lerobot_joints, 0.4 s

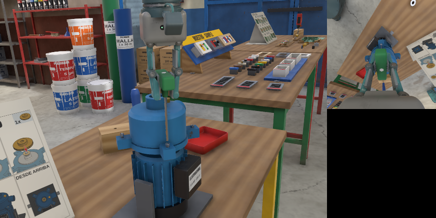R joints -18 103 153 153 -1 -102 65, 765 223 312, 2 -1 -100, 74 67 1, 20. Torso joints 613. Base. Camera 490 680 451, 50 -81 -31, -86 -51 -5
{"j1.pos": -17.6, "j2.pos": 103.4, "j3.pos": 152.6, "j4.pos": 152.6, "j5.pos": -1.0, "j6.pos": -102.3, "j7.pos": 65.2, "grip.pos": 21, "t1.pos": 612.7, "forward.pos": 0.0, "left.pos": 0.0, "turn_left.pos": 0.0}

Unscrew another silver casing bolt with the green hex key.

{"j1.pos": -17.8, "j2.pos": 103.2, "j3.pos": 156.3, "j4.pos": 156.3, "j5.pos": -1.4, "j6.pos": -103.6, "j7.pos": 128.1, "grip.pos": 11, "t1.pos": 612.7, "forward.pos": 0.0, "left.pos": 0.1, "turn_left.pos": 0.0}
